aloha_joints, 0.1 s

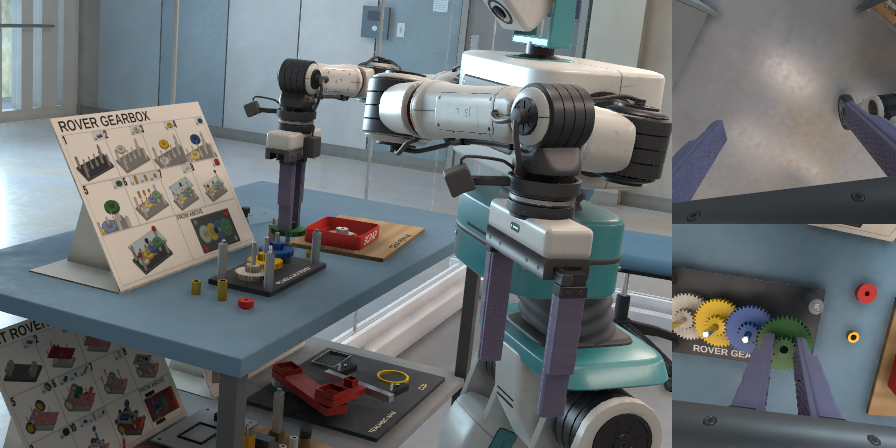R joints 79 76 -75 125 -90 94 -92, 357 -327 941, 0 0 -100, -64 -77 0, 21. L joints 95 -7 82 109 83 96 78, 314 517 994, 0 0 -100, 0 -100 0, 128. Torso joints 365. Base. Camera 756 1340 1351, -27 -93 -23, -96 26 8
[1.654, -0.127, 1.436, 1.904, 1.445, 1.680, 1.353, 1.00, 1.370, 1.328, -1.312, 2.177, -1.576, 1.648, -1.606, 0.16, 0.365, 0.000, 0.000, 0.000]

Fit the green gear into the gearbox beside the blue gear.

[1.654, -0.127, 1.436, 1.904, 1.445, 1.680, 1.352, 1.00, 1.339, 1.330, -1.328, 2.180, -1.609, 1.613, -1.607, 0.00, 0.365, 0.000, 0.000, 0.000]
